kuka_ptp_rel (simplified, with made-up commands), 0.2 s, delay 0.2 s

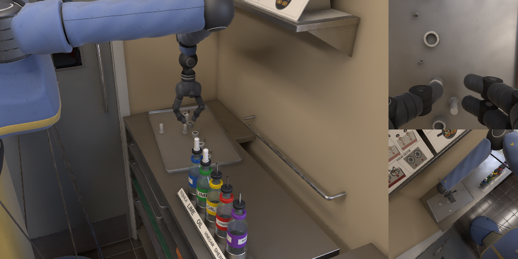R joints 95 11 -117 100 -64 1 10, 686 62 126, -1 -1 -100, -98 21 1, 24, tips 0 -24 176, 15 23 178, -15 22 178. Torso joints 906. Base. Camera 197 -1327 919, 30 81 -50, 94 -35 0

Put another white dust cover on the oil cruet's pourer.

PTP_REL {A1 -1.17, A2 -2.79, A3 -0.13, A4 -3.45, A5 -0.20, A6 0.43, A7 -1.11}
GRIP(23.9)
